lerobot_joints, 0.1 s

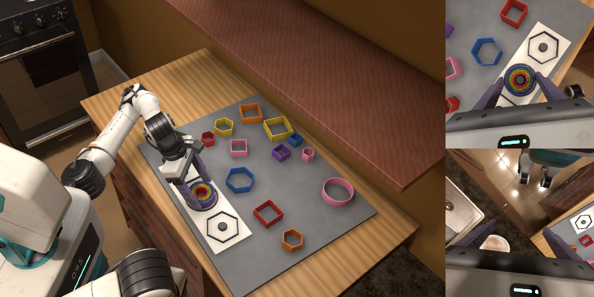R joints 159 9 -139 59 -21 109 -149, 418 -139 1173, 0 0 -100, 0 100 0, 128. L joints 104 85 -66 135 -78 101 49, 347 327 950, 37 -2 -93, -5 -100 0, 87. Torso joints 211. Base. Camera 553 -322 1911, -14 64 -75, 98 21 0
{"right_j1.pos": 159.0, "right_j2.pos": 8.7, "right_j3.pos": -138.6, "right_j4.pos": 59.2, "right_j5.pos": -21.2, "right_j6.pos": 108.7, "right_j7.pos": -149.3, "right_grip.pos": 100, "left_j1.pos": 104.4, "left_j2.pos": 84.7, "left_j3.pos": -66.0, "left_j4.pos": 135.2, "left_j5.pos": -77.8, "left_j6.pos": 101.5, "left_j7.pos": 48.9, "left_grip.pos": 68, "t1.pos": 210.9, "forward.pos": 0.0, "left.pos": 0.0, "turn_left.pos": 0.0}

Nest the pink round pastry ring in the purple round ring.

{"right_j1.pos": 158.9, "right_j2.pos": 8.6, "right_j3.pos": -138.6, "right_j4.pos": 59.1, "right_j5.pos": -21.2, "right_j6.pos": 108.8, "right_j7.pos": -149.3, "right_grip.pos": 100, "left_j1.pos": 106.1, "left_j2.pos": 81.5, "left_j3.pos": -63.9, "left_j4.pos": 131.2, "left_j5.pos": -76.3, "left_j6.pos": 104.9, "left_j7.pos": 48.9, "left_grip.pos": 76, "t1.pos": 210.8, "forward.pos": -0.1, "left.pos": 0.0, "turn_left.pos": 0.0}
